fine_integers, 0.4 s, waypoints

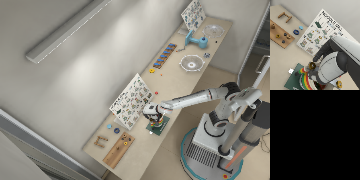R 508 263 198, -1 -1 -100, 100 -3 -1, 18, tips 21 39 177, 22 95 178, 9 62 105, -14 57 94, -30 56 85. Base. Camera 88 814 1527, 41 -44 -80, -85 -50 -16
50801,26340,19797,22490,21889,-256,1840,2067,3855,17680,2182,9476,17824,872,6174,10538,-1361,5691,9379,-2998,5568,8477,0,0,0

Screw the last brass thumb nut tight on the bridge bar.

50926,26419,19914,18333,25560,-74,1797,2034,3803,17681,2207,9402,17815,866,6140,10536,-1366,5702,9398,-3011,5581,8405,-11,10,4
